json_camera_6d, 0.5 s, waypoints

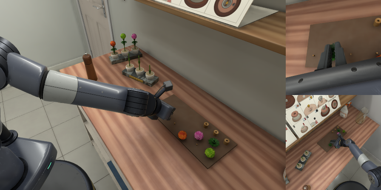R 100 51 694, 55 14 83, 72 43 -55, 10. Base. Camera 568, -4 -75 -66
{"arm": {"position": [0.100, 0.051, 0.694], "rotation": [0.431, -0.891, -0.139, 0.718, 0.432, -0.546], "gripper": 0.010}, "base": [0.000, 0.000, 0.000]}

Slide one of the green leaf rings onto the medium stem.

{"arm": {"position": [0.038, -0.032, 0.748], "rotation": [0.368, -0.925, -0.095, 0.801, 0.367, -0.474], "gripper": 0.005}, "base": [0.000, 0.000, 0.000]}
